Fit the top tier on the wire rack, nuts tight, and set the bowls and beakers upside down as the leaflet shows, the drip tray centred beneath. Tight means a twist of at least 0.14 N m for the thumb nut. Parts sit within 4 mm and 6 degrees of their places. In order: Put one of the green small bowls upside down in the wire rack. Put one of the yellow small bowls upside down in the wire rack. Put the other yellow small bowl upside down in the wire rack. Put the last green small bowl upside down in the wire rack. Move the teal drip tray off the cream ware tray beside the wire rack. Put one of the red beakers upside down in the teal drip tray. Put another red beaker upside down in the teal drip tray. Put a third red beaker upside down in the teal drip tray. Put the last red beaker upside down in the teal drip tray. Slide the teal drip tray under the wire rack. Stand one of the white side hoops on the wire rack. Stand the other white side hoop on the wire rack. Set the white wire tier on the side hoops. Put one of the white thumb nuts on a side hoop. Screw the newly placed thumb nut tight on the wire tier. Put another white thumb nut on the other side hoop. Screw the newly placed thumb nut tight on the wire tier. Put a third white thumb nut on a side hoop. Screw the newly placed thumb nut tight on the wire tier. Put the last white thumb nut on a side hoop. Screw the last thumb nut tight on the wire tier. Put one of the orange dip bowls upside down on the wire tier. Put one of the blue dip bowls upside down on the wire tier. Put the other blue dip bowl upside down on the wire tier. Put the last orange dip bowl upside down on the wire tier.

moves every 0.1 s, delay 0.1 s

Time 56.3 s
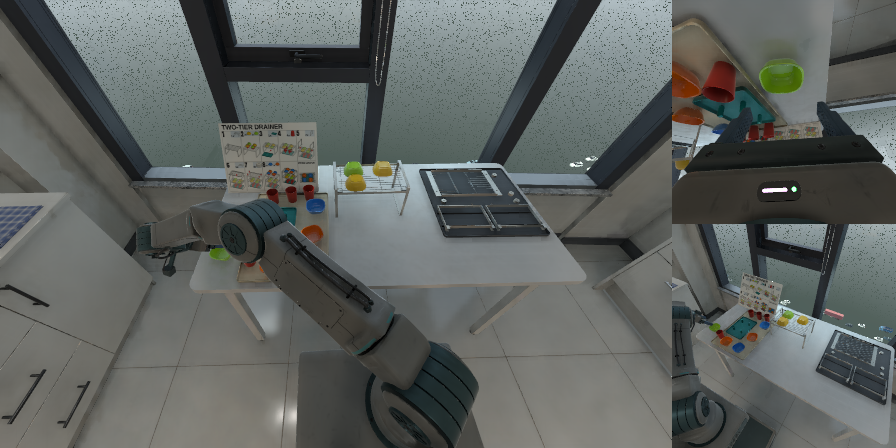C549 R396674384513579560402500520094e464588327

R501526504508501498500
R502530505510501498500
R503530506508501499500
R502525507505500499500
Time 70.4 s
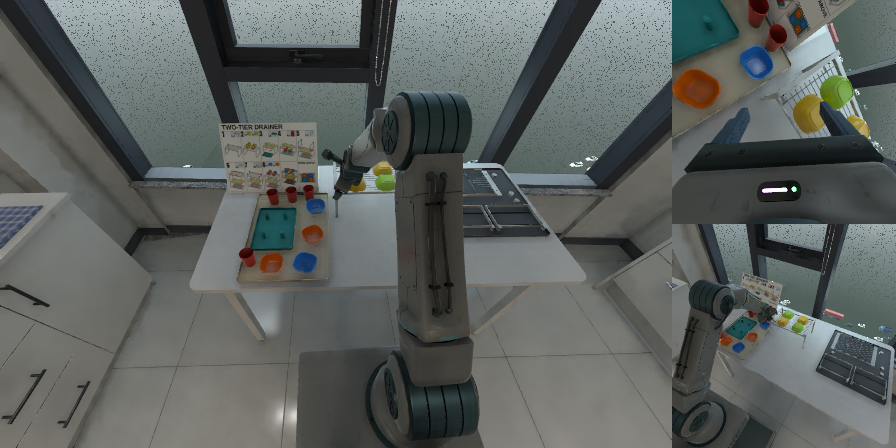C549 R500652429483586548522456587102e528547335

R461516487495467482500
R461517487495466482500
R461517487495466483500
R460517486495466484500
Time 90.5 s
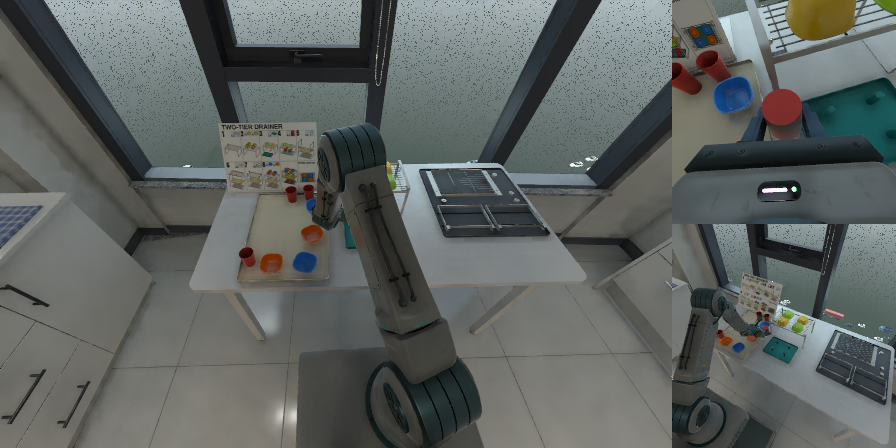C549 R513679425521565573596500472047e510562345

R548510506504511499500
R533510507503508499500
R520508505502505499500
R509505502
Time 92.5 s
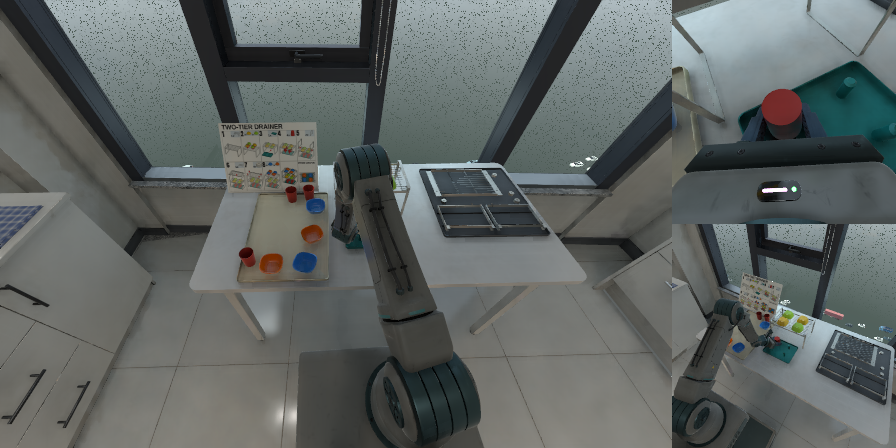C549 R526695428530562573592500462047e514578355

hold
R500500500500500500510
hold
hold
hold
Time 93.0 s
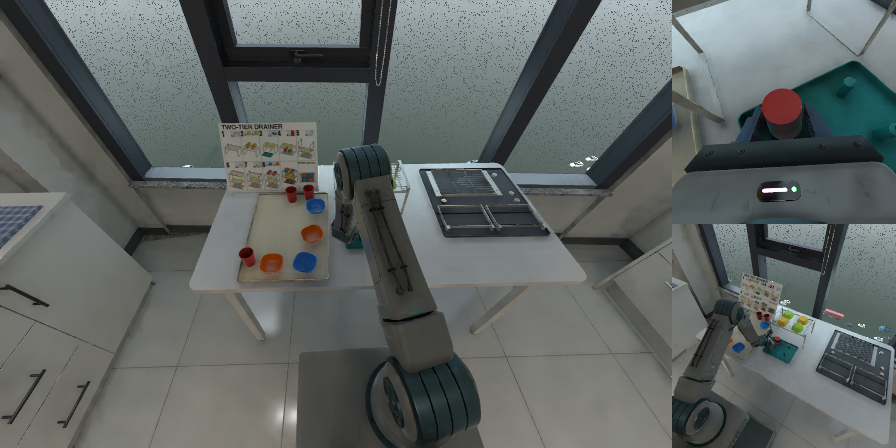C549 R526695428530562573592500462057e514578355

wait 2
R499494496500500500503
R497487492
R493479486501502503500
R489474480502506507500
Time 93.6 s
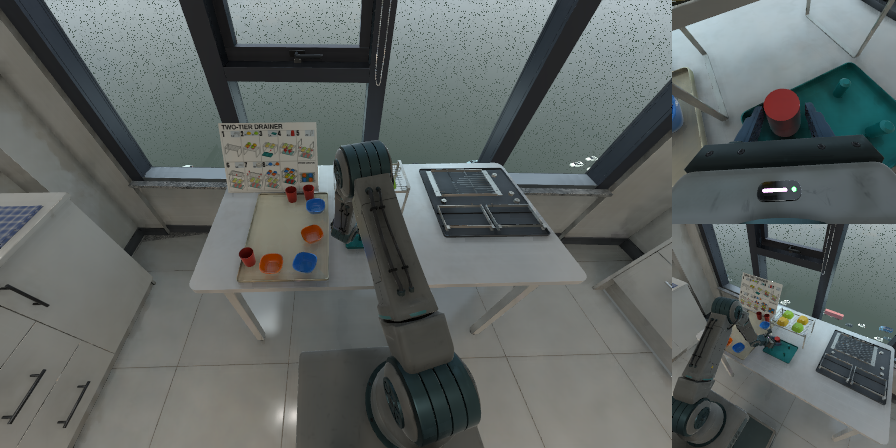C549 R524691425530562573592502461060e514573352

R480473477504514515500
R470474478506521522500
R463477486507525526500
R461479495508527527500
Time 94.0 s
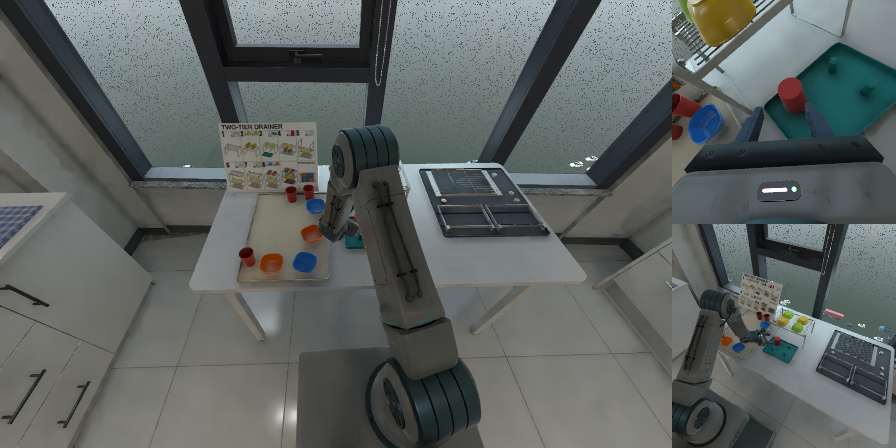C549 R511678416531565569569535436060e513562345

R461482502508528527500
R460484506508528527500
R461487510509527527500
R463489513510526527500
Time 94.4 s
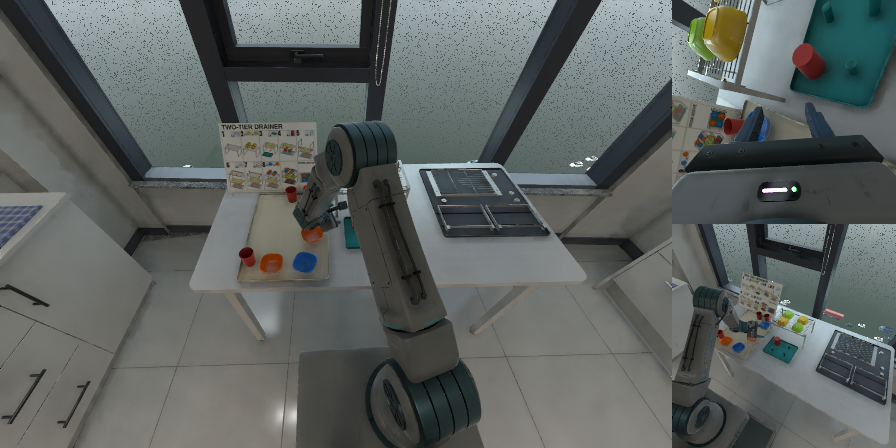C549 R496673419532569565526560424060e510561343

R465491515510526527500
R466492516510525528500
R466494518511523528500
R467494520512522529500
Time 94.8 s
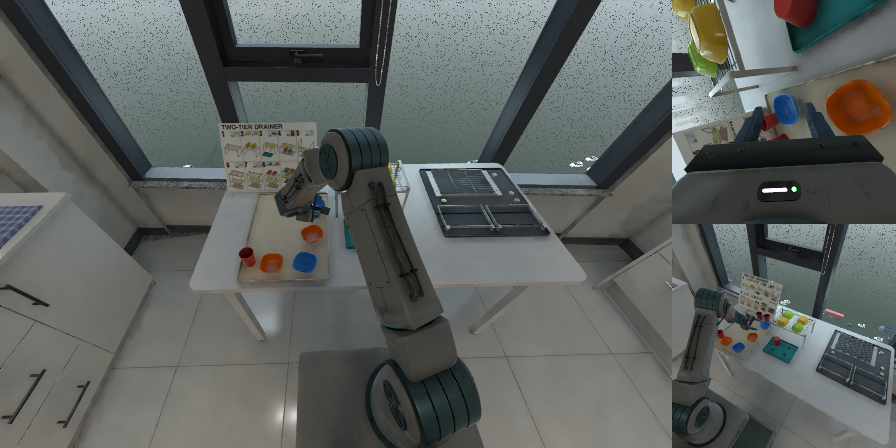C549 R481669426528571565471570435060e508564345

R467496521512521530500
R469498522511520531500
R470500524511519532500
R470501526511518533500
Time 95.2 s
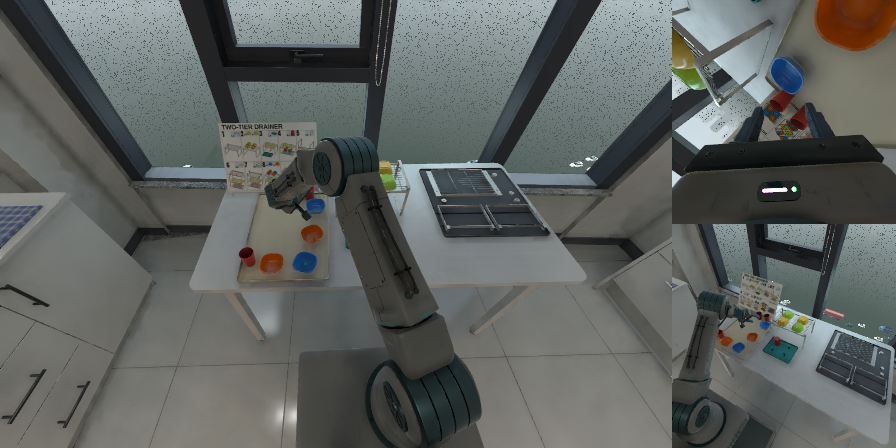C549 R465668436514569571421551466060e505570348

R470505528511517533500
R472508530511515532500
R477512529509513529500
R483513525507510524500
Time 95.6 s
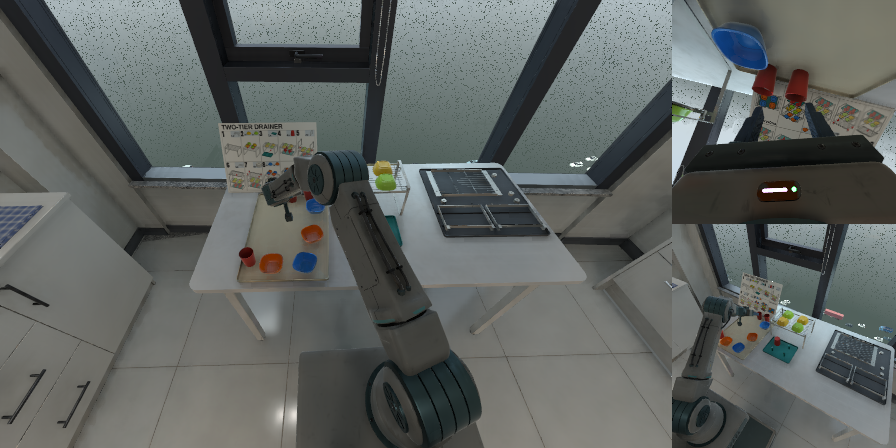C549 R455671447502564577402518488060e502581352

R490512519505506517500
R494510512503503511500
R498505507502502505500
R499502503
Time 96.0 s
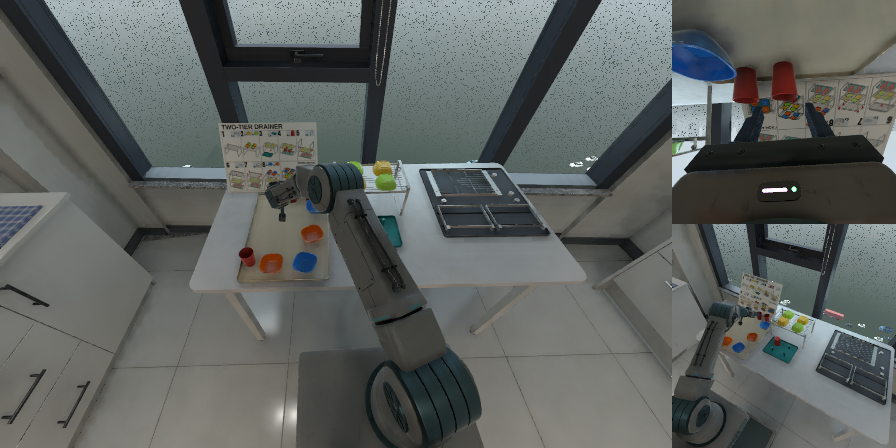C549 R452675453497560580400500496060e501588354

hold
hold
hold
R500505503500500501500
R500512506
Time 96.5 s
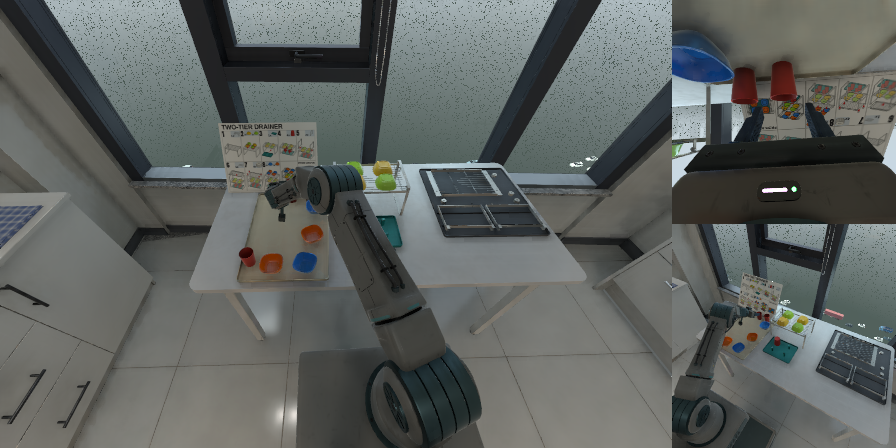C549 R451676454497559580400500496060e501589355

R500518510
R500520513
R500519514
R500517515
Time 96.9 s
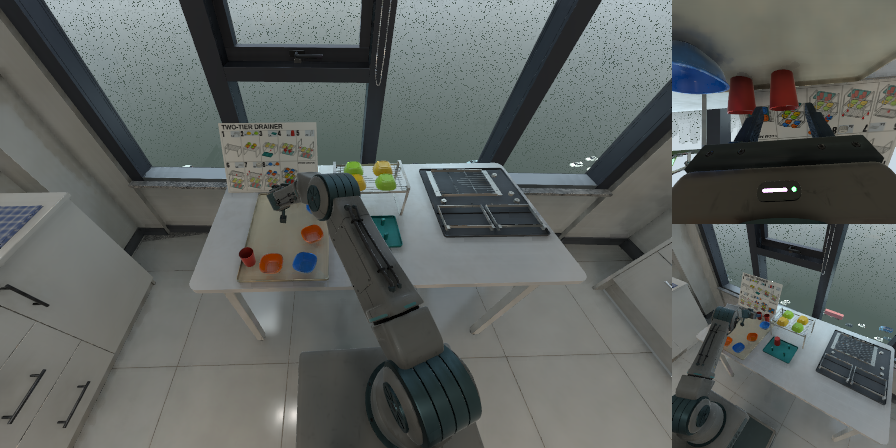C549 R451683458496560580400499496060e500599357

R499514514
R499511511
R500506506
hold
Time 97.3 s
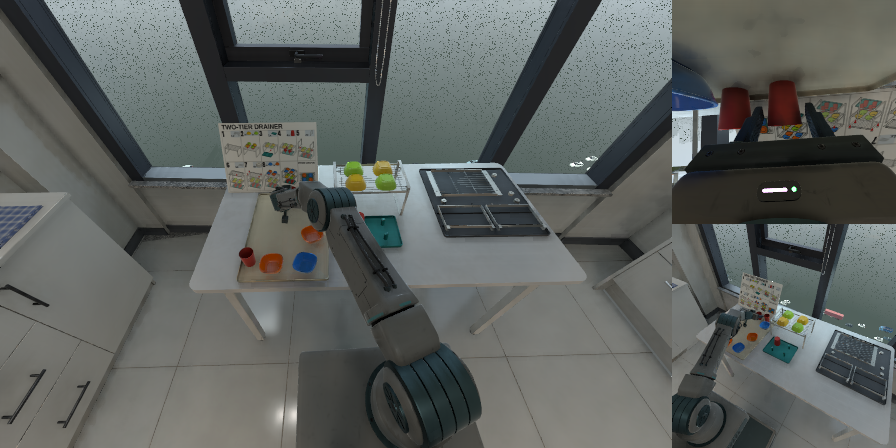C549 R451689464496560580400499496060e499608358

hold
hold
R500500500501500500497
R500499500501500500496
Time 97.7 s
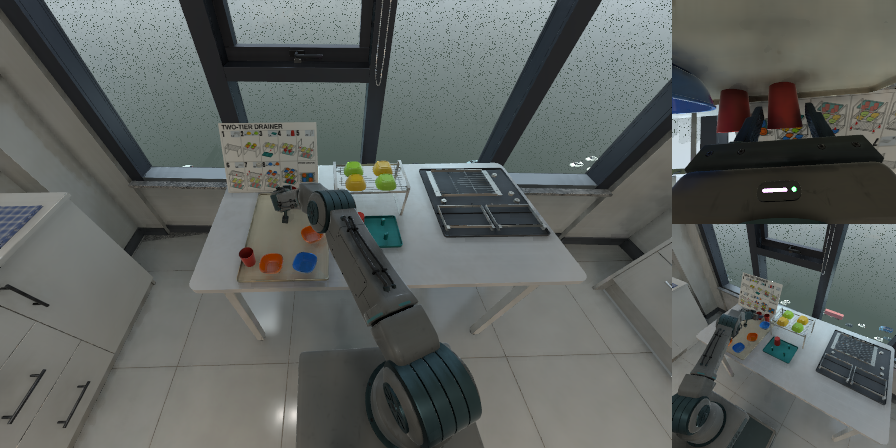C549 R451689464496559581400499496057e499608358

R500500500500500500497
hold
R500500500500500500497
hold
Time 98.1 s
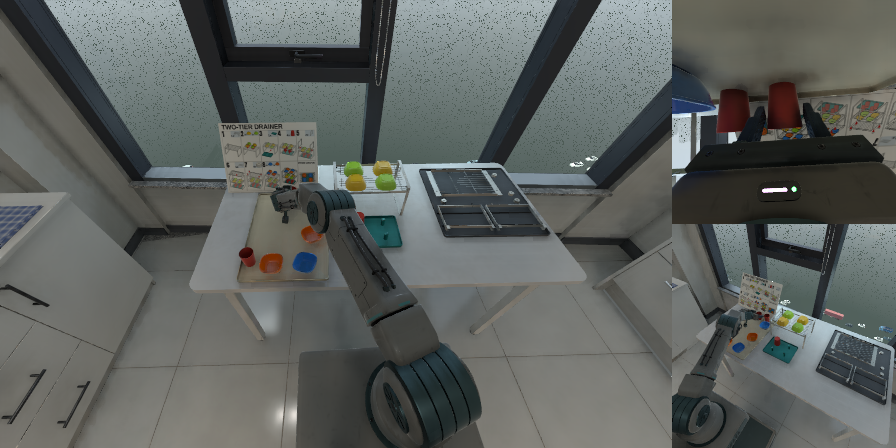C549 R451689464496559581400499496051e499608358

R500499500500500500497
hold
R501500500500500500497
hold
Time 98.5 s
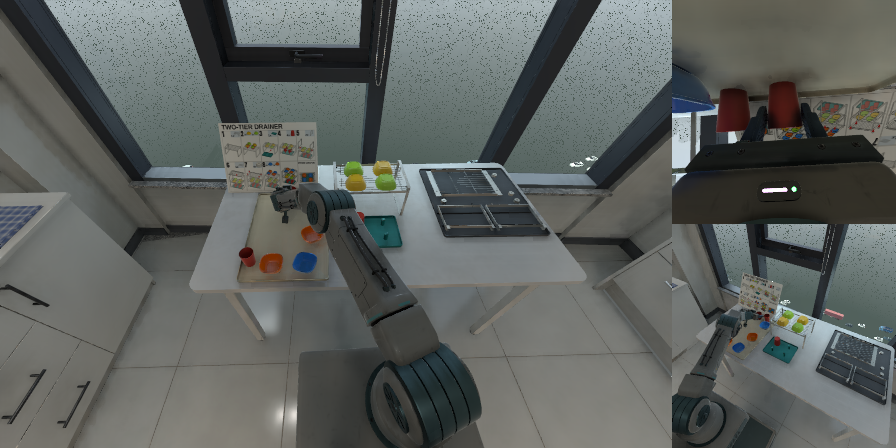C549 R451689464496559581400499496047e499608358

hold
R500500500
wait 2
R500494500
R500487500500499499500
R499484499500496494500
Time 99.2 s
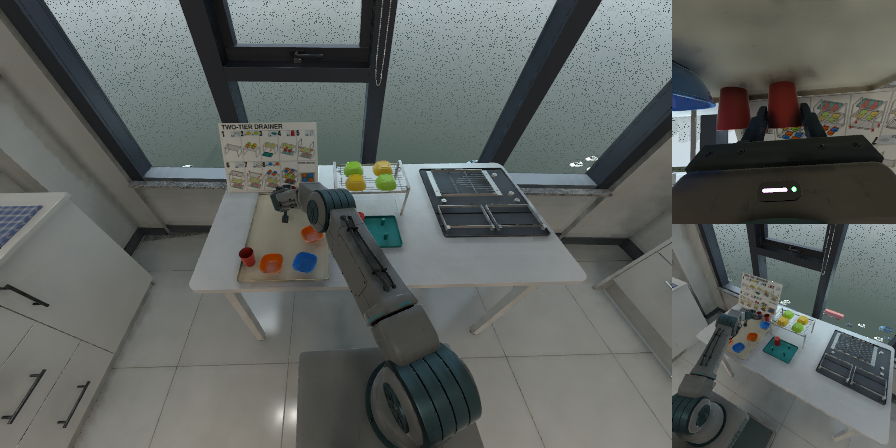C549 R451686464496559581400500495047e499605358

R498487497500492487500
R496491496501486478500
R496494494501482471500e495495497
R495497493500480468500
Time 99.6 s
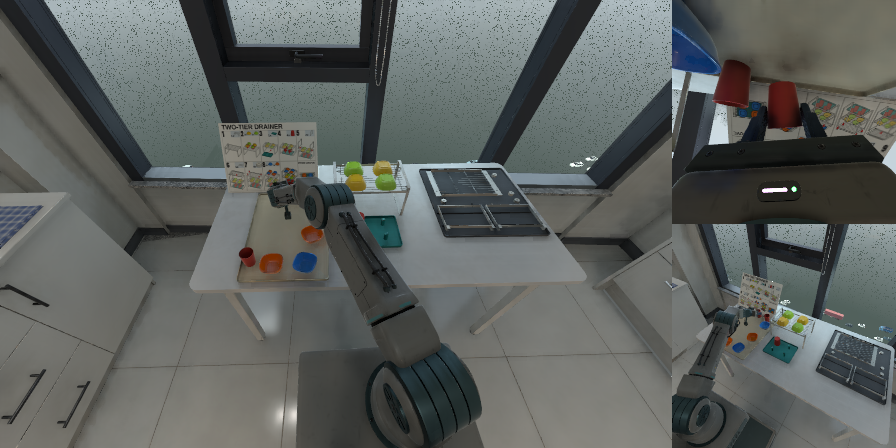C549 R450682462498559581407529477047e497602356

R495498493500480468500
R495499494500480467500
R495500495500479467500
R495501495500479467500
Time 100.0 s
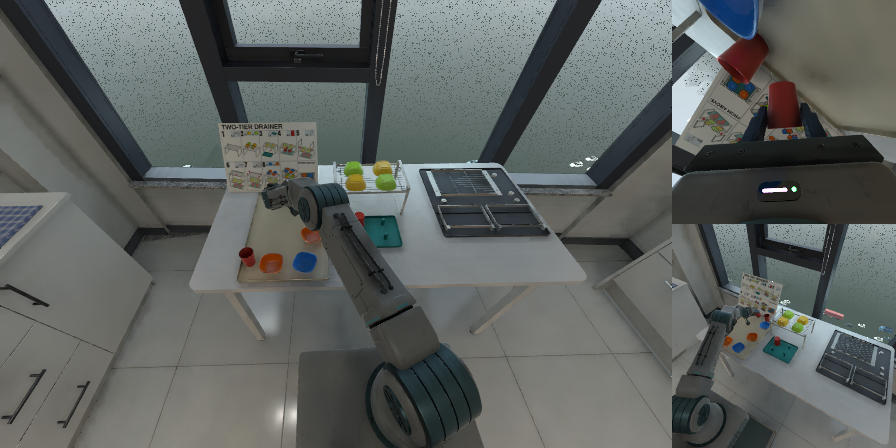C549 R447682460502558581442567453047e494601355

R497501495500479468500
R496501495500479468500
R496501497500479468500
R496502497501479467500
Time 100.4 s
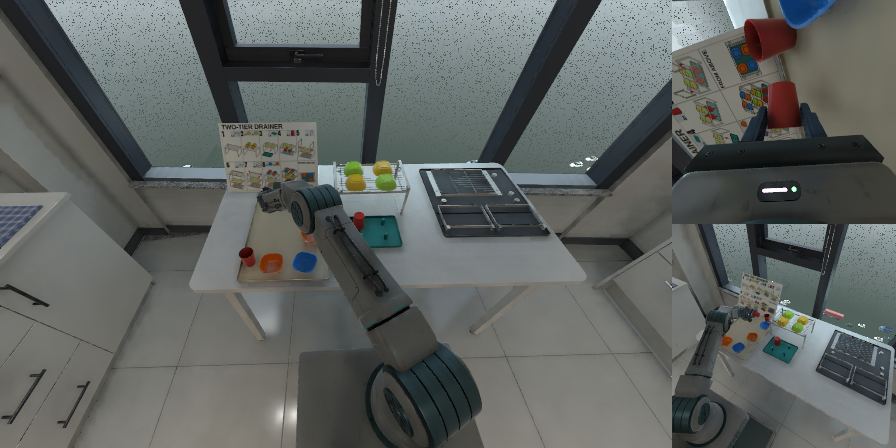C549 R446683458504556583502583444047e490601353

R496502497502478467500
R497502497502478468500
R497502497502479468500e494501497
R497502497503479468500
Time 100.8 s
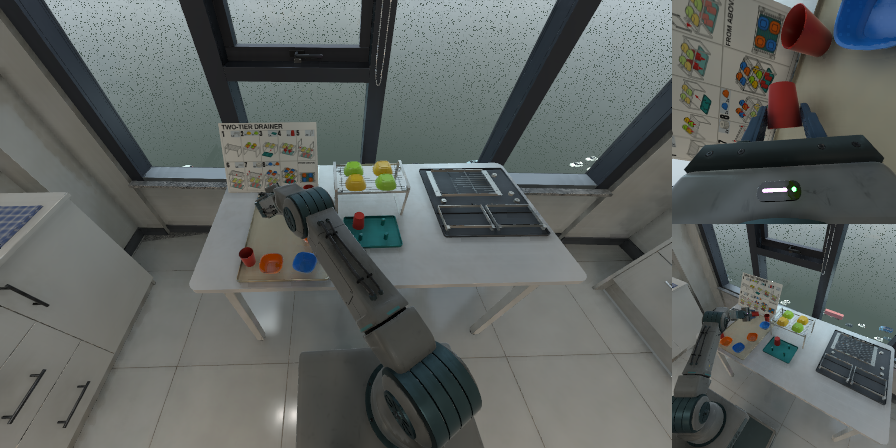C549 R444684456503552586557570456047e487602351

R497503497504479468500
R497503497505480468500
R497504498506481468500
R497504498506482469500
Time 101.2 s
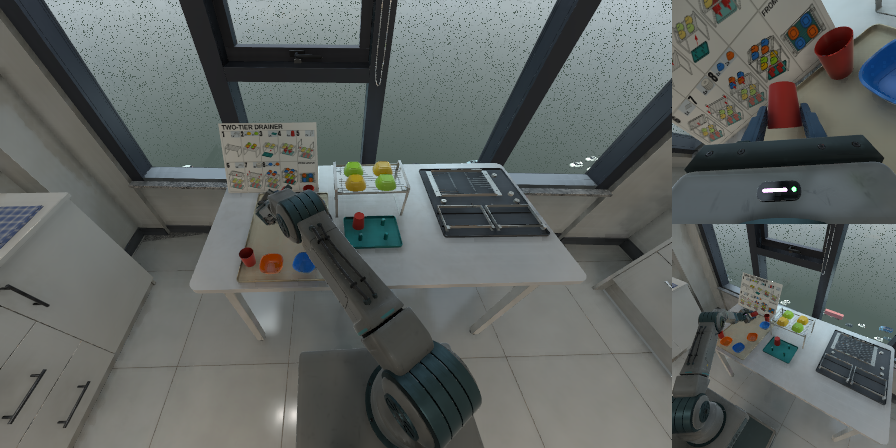C549 R443685456500545589589541479047e482603348

R498504498506483471500
R499503499505486476500
R498503499504490481500
R499505499503494488500
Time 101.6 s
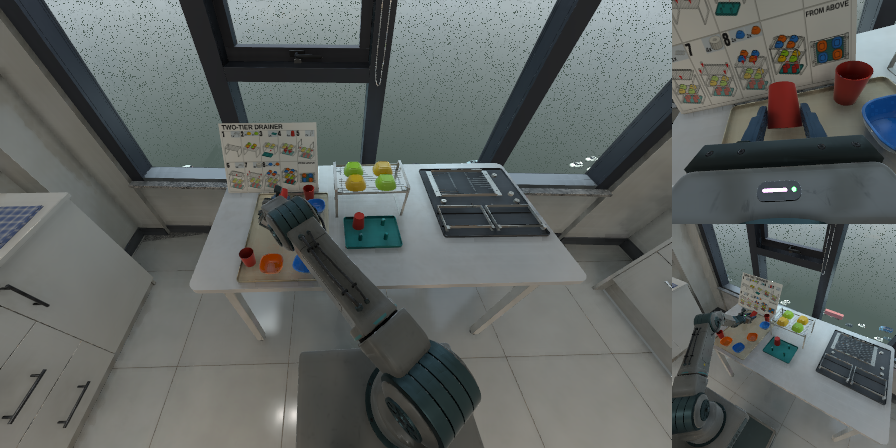C549 R443687455497539592600506501047e478606345

R499506499501497495500
R501507500
R501507499498500499500
R501507495495500499500
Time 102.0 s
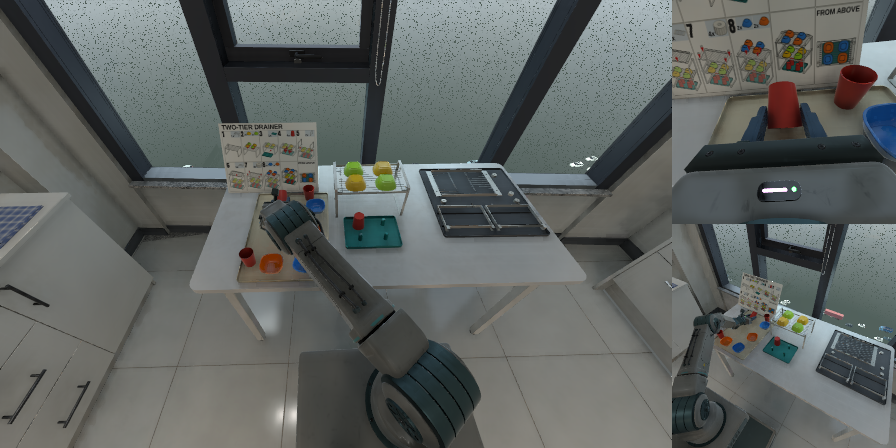C549 R443690455496540592600501504047e477608345

R500505491492500500500
R501506489489500500500
R501507489488500500500
R501508489488500500500
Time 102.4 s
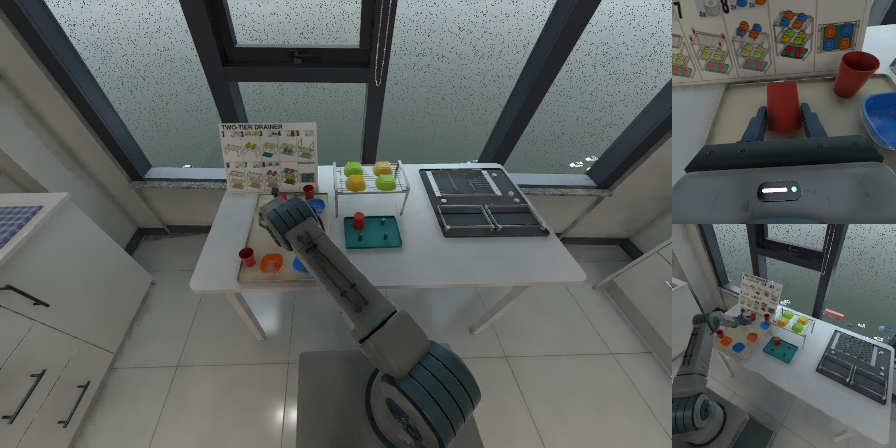C549 R443692451496552585600501504047e478603345

R500509489488500499500
R500508492489500499500
R500507494492500500500
R501504497495500500500
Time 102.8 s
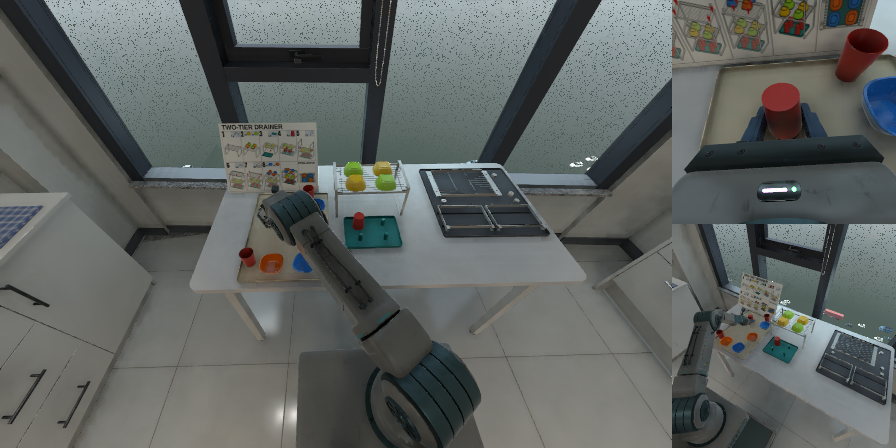C549 R443695447497564577600501504047e481601347

R500502498498500500500
hold
R500500500
R500499500
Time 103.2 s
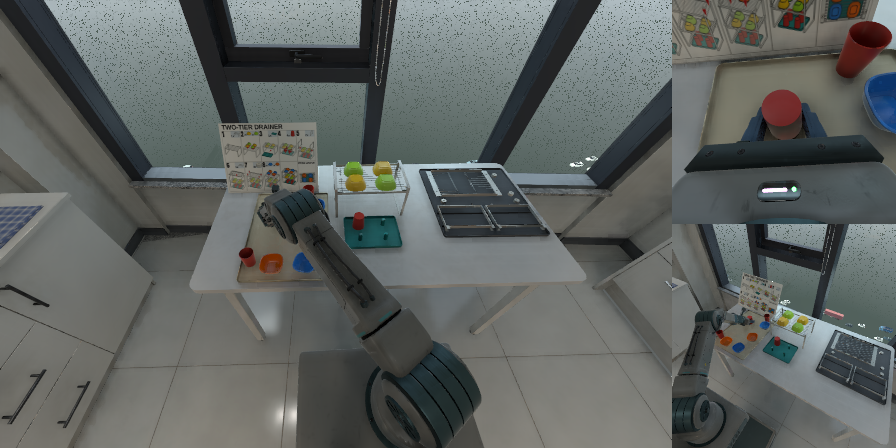C549 R443695447497565576600501504047e481601347

R500493500
R502485499
R513478494499499500500
R525476487497499499500e511460495
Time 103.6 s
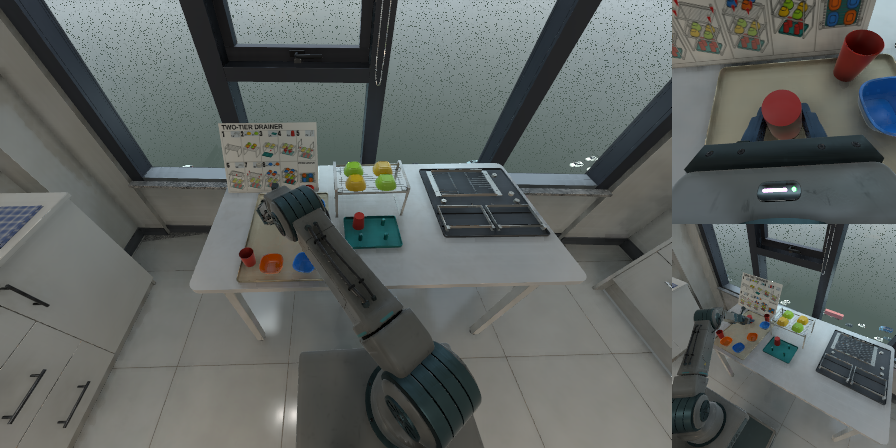C549 R446689445496566575600501505047e482594346

R538475480496498499500e518451494
R548476476495498499500e526448494
R556477475494498499500
R559480475494499499500
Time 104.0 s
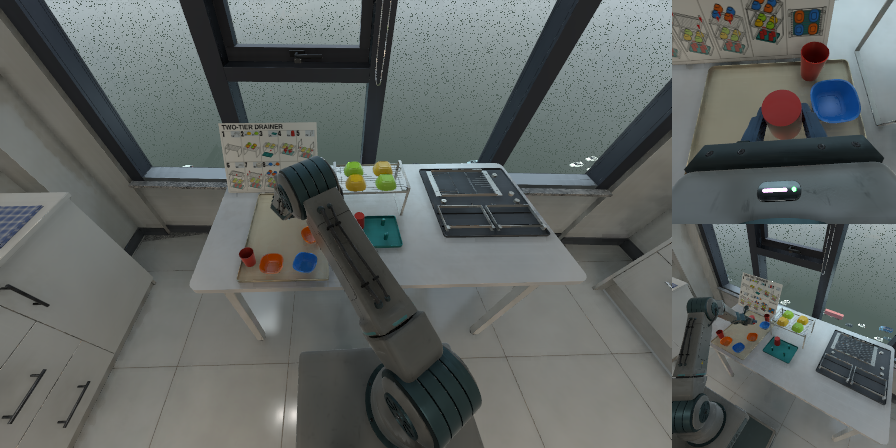C549 R464680436495570571600500507047e493573344

R561483477495501499500
R562485480496503499500
R564487483497506499500
R565489485499508499500
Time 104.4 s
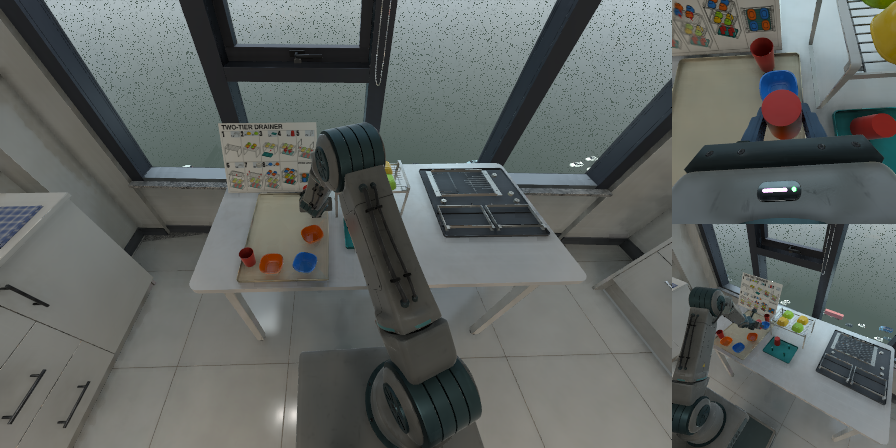C549 R490673427499574567600499503047e511559342

R567492488501511499500
R568494491503514499500
R568498496505516499500
R568501500506518499500
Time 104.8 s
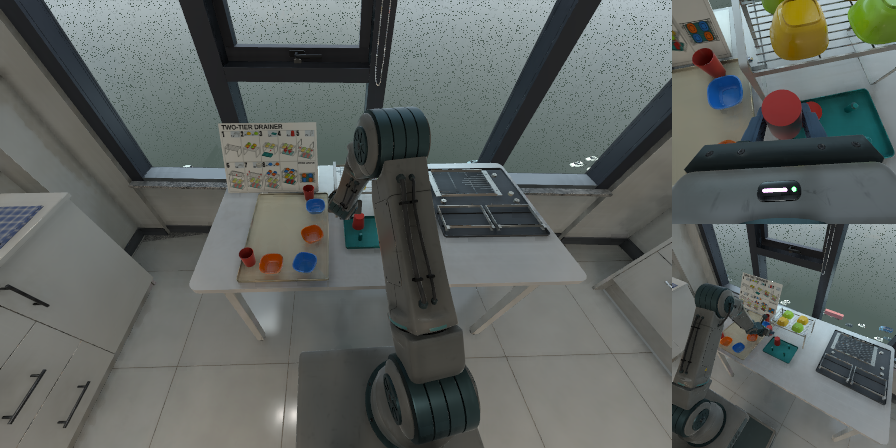C549 R518671423513571569599498484047e525554341

R567508505506518499500
R563513509506517500500
R552519512506515500500
R539522512505512499500
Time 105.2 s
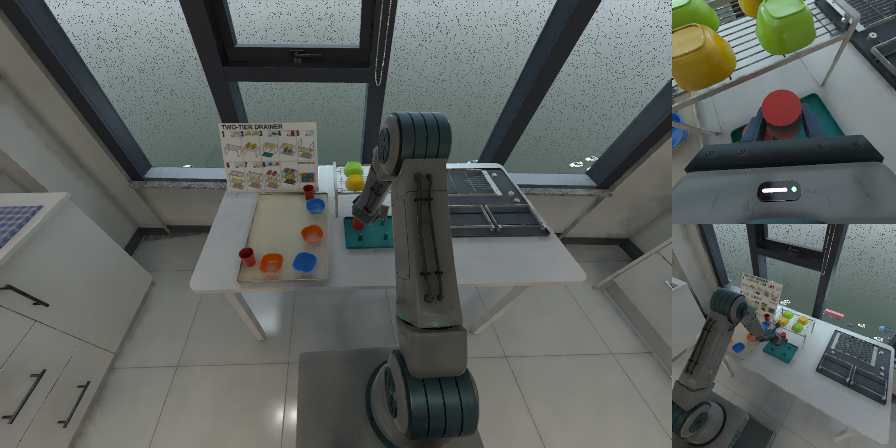C549 R546677427532565569591501458047e534560347

R522521508503507499500
R511516504502504500500
R505509502
hold
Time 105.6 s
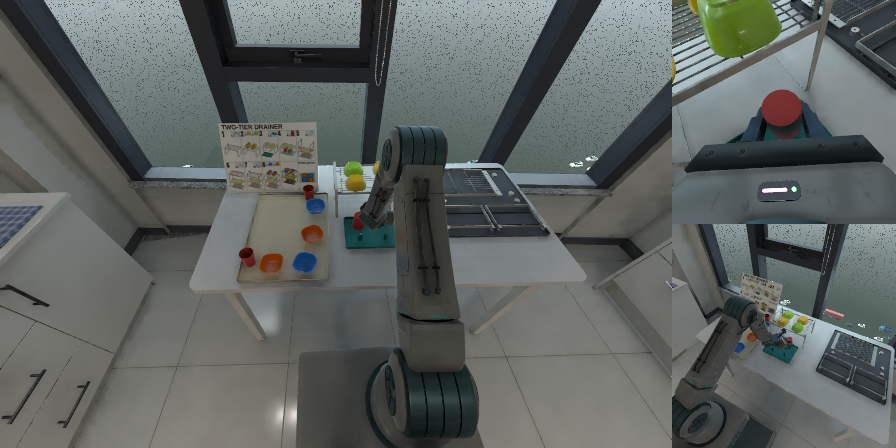C549 R551683429536563569588501453047e536567352

hold
R499500499
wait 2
R501506501500501500500
R502512501499501500500
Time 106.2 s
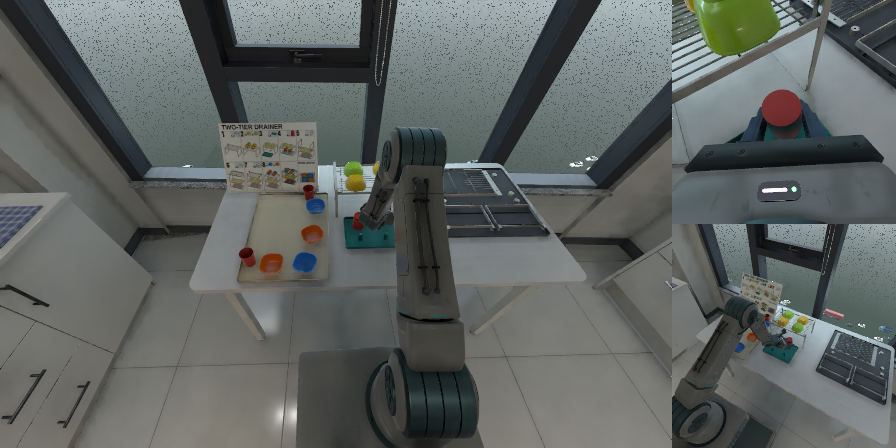C549 R551684429536563569588501453047e536568353

R502518501
R501519501
R501518500
R500514500
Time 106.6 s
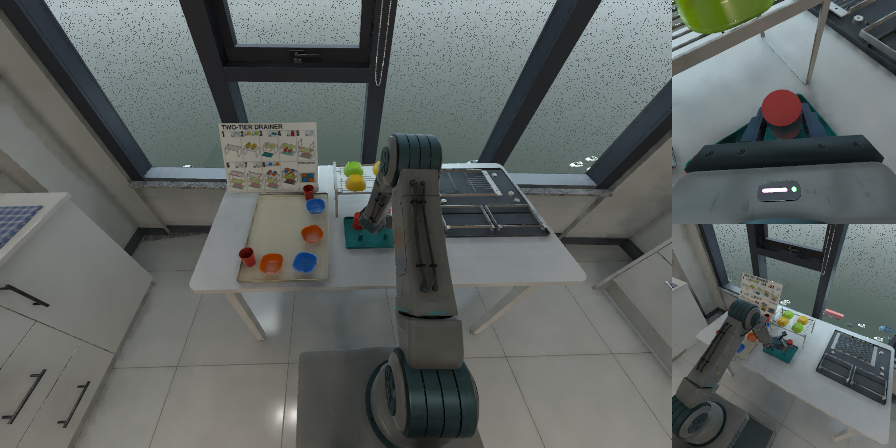C549 R551692429536564568588501452047e537574356

R500510500
R500509500
R500505500
hold
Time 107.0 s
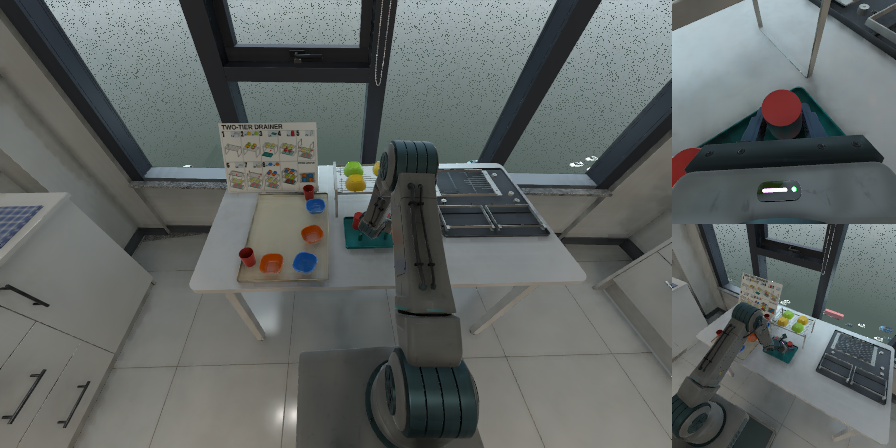C549 R551695429536564568588501452047e537577357

hold
R500500500500500500510
hold
hold
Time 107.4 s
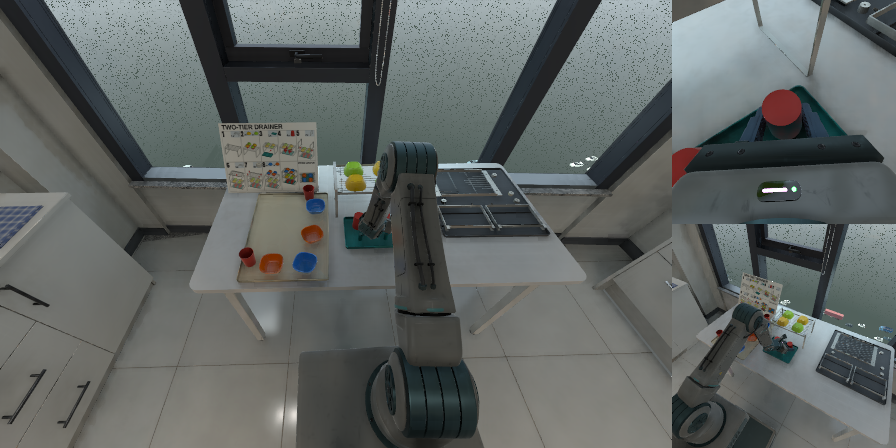C549 R551695429536563568588501452057e537577357

hold
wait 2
R498495496500500500503
R496488493
R493480488498500500500
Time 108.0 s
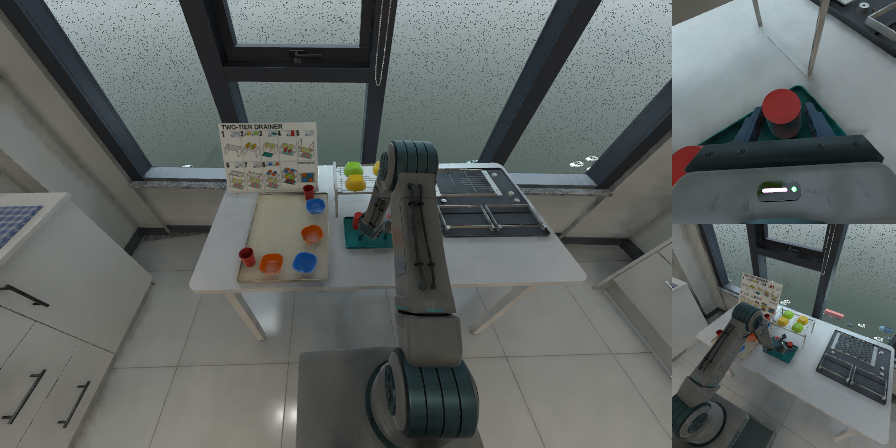C549 R551693428536564568588501453060e536575356

R492475484495500500500
R491473481489498502500
R492474483483496503500
R498477496486491504500
